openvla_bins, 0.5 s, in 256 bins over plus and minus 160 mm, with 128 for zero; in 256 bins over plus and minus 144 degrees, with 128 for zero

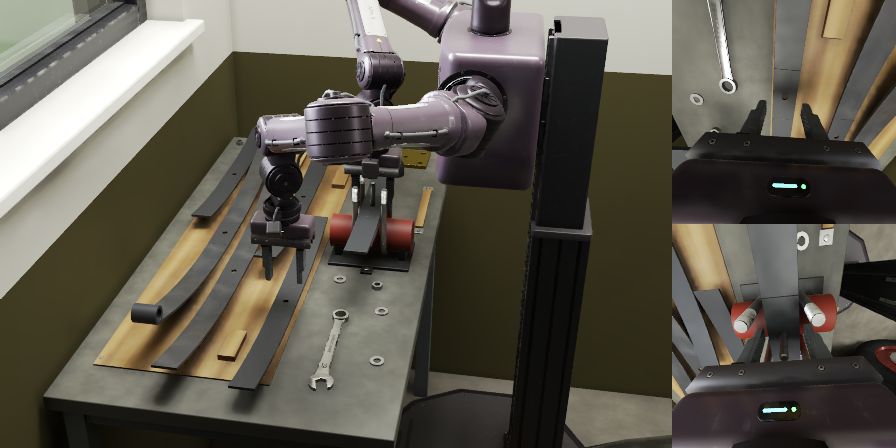R 76 -43 1895, 1 88 48, 98 9 -18, 56. L -96 95 1723, 1 88 48, -98 -9 17, 50. Base. Camera 988, -1 -88 -48

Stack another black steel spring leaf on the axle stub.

118 68 110 128 128 128 118 128 128 128 128 128 128 115 128 128 128
